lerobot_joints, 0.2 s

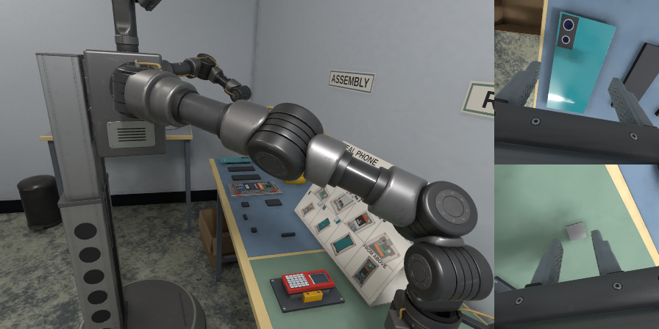R joints 85 57 -138 26 -58 43 -77, 434 -777 46, 0 0 -100, -51 -86 0, 38. L joints 101 37 -126 95 -59 6 -39, 538 327 65, 0 -1 -100, -10 -99 1, 88. Torso joints 757. Base. Camera 71 -947 500, 35 87 -35, 93 -35 6
{"right_j1.pos": 85.3, "right_j2.pos": 57.0, "right_j3.pos": -137.6, "right_j4.pos": 25.8, "right_j5.pos": -58.2, "right_j6.pos": 43.2, "right_j7.pos": -76.5, "right_grip.pos": 35, "left_j1.pos": 101.1, "left_j2.pos": 37.2, "left_j3.pos": -126.4, "left_j4.pos": 95.2, "left_j5.pos": -59.3, "left_j6.pos": 6.5, "left_j7.pos": -38.9, "left_grip.pos": 80, "t1.pos": 756.5, "forward.pos": 0.0, "left.pos": 0.0, "turn_left.pos": 0.0}

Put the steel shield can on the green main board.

{"right_j1.pos": 84.9, "right_j2.pos": 56.8, "right_j3.pos": -137.8, "right_j4.pos": 25.5, "right_j5.pos": -57.9, "right_j6.pos": 43.5, "right_j7.pos": -76.3, "right_grip.pos": 35, "left_j1.pos": 101.1, "left_j2.pos": 37.2, "left_j3.pos": -126.4, "left_j4.pos": 95.3, "left_j5.pos": -59.3, "left_j6.pos": 6.4, "left_j7.pos": -38.9, "left_grip.pos": 80, "t1.pos": 756.5, "forward.pos": 0.1, "left.pos": 0.0, "turn_left.pos": 0.0}
